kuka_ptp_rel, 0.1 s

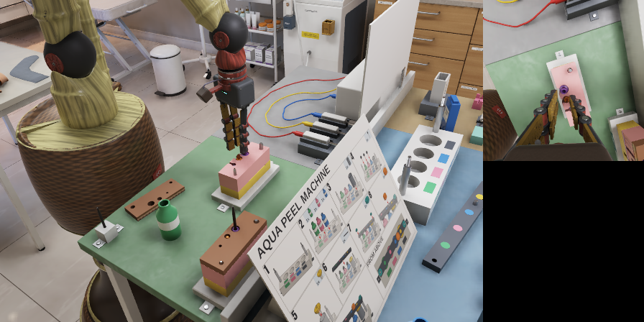R joints 8 2 33 106 0 39 -63, 493 -66 1004, 0 0 -100, 82 -58 0, 23. Torso joints 264. Base. Camera 743 -864 1569, -24 77 -60, 97 24 -7

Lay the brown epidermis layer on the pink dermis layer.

PTP_REL {A1 1.95, A2 -1.86, A3 0.21, A4 1.90, A5 -0.01, A6 -0.27, A7 -2.37}
GRIP(48.7)
